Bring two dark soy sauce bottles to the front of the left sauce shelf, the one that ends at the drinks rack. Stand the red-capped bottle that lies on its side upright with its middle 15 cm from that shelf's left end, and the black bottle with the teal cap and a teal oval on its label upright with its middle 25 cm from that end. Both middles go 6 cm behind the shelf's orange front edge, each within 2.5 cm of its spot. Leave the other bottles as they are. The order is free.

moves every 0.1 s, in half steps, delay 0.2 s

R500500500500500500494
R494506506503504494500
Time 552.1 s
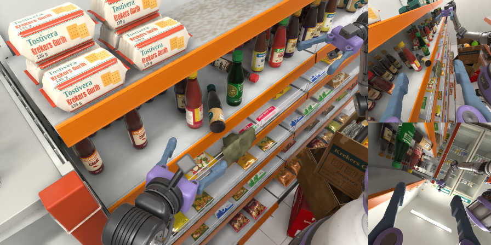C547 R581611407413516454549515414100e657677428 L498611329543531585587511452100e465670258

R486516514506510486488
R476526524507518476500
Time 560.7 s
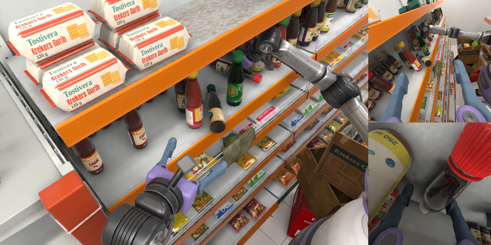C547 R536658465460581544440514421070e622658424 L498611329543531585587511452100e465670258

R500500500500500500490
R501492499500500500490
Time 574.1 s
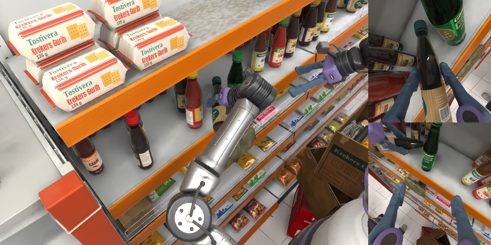C547 R573633409430564532542500591100e673641417 L515643398463570561590544504045e491636307

L480464444521542527500e438536418
L480472453522548517500e436558417
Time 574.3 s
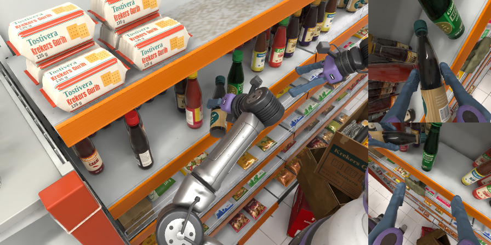C547 R573632409430564532542501591100e673641417 L514638391461559570583556498045e486635299

L479480464522550509500e441570416
L479484470525550503500e449576416
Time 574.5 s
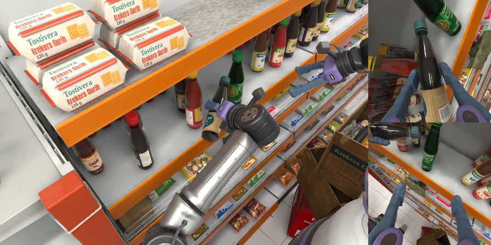C547 R573632409430564532542500591100e673641417 L511635385469550581576564490045e479638290

L481488474528550498500
L481490474533548494500
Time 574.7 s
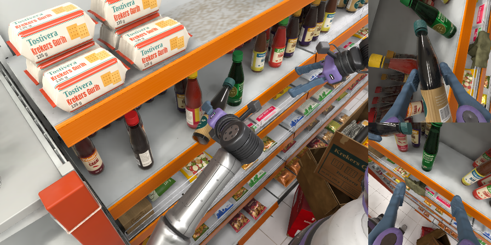C547 R573632409430564532542500591100e673641417 L509633381484542590571567481045e473646281

L479492476536544491500
L479492476540538489500
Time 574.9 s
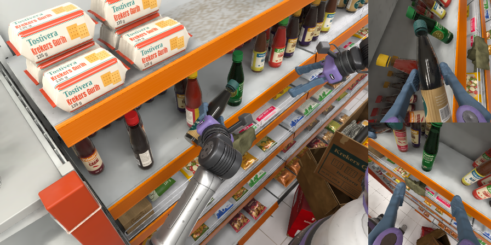C547 R573632409430564532542500591100e673641417 L507632378502531595568569476045e468655272

L478492477546530484500
L475494480548524478500
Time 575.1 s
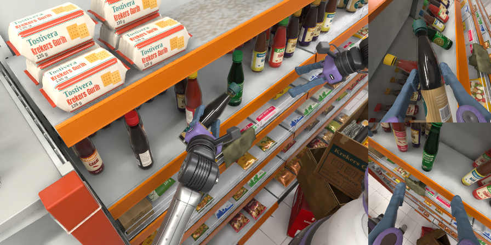C547 R573632409430564532542500591100e673641417 L505631375519517597566570475045e466664264

L472494483549512475500
L466492485549502473500
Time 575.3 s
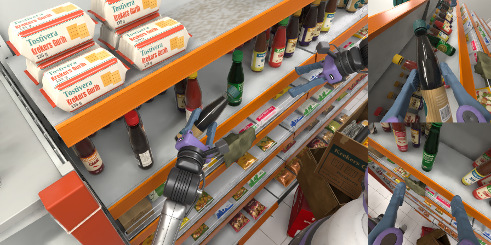C547 R573632409430564532542500591100e673641417 L503631373529499596569570480045e465674258

L465492489549496470500e510556487
L462492495546490464500e503508480
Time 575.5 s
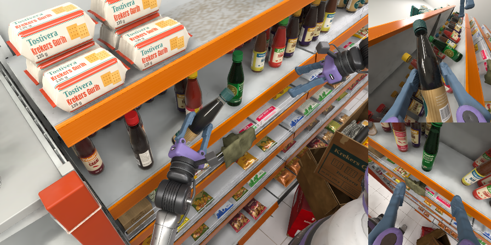C547 R573632409430564532542500591100e673641417 L499630371531478592575565490045e466683254

L458494499542484463500e497480486
L452494502535478461500e497488508
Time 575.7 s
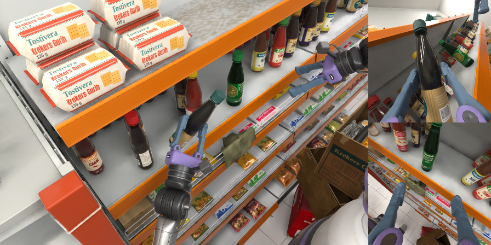C547 R573632409430564532542500591100e673641417 L495630370526458587583556502045e467690253

L450496506528472459500e497496528
L452498510516466459500
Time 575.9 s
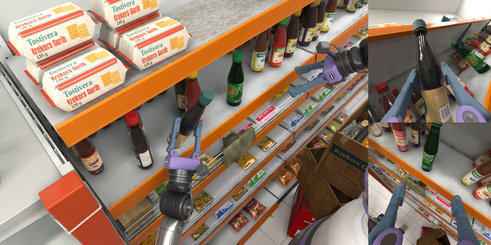C547 R573632409430564532542500591100e673641417 L490629370513443581589543516045e467688251

L460502511508466462500
L469506508501468466500
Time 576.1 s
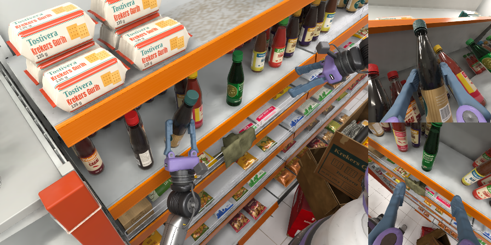C547 R573632409430564532542500591100e673641417 L485629371494436576592526529045e466688254

L474510508496472470500
L477514508493476476500
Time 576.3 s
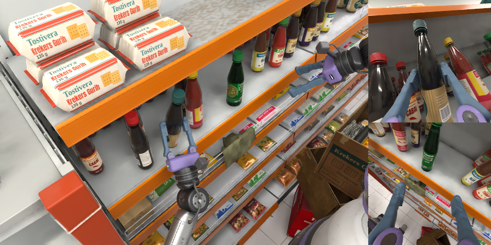C547 R573632409430564532542500591100e673641417 L480630372475437573590513541045e466687258

L484518507496484484500
L491520506499490490500
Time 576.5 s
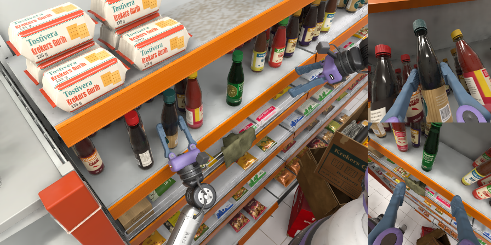C547 R573632409430564532542500591100e673641417 L478632373461442572586504550045e466687262

L494522506
L499518504500500500500
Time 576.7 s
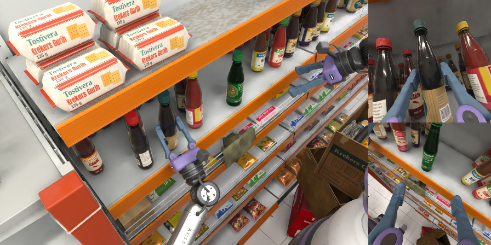C547 R573633409430564532542500591100e673641417 L476635373455445570584501555045e466687265

L499512501
hold
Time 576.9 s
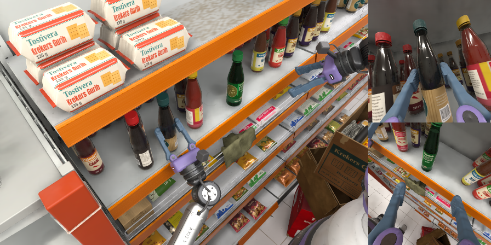C547 R573632409430564532542500591100e673641417 L475637374453445569583500556045e466688267

hold
L500512503497500500528
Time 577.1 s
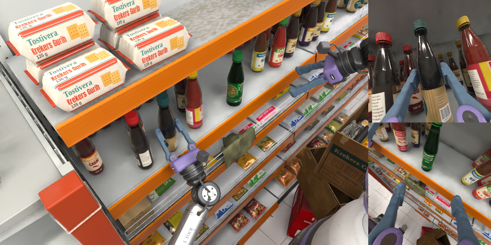C547 R573632409430564532542500591100e673641417 L475637374453445569583500556045e467689267

L501512501
hold
hold
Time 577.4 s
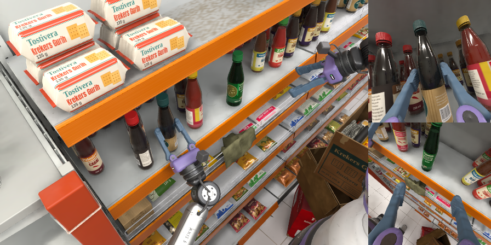C547 R573632409430564532542500591100e673641417 L475637374453445569583500556045e467689267

hold
hold
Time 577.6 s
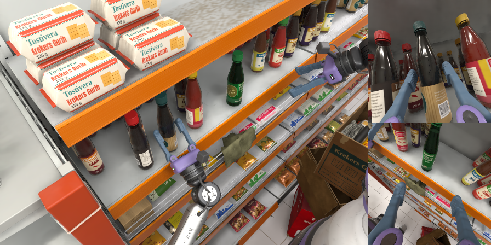C547 R573633409430564532542500591100e673641417 L476638374453446570583500556069e467689266

hold
L507500487
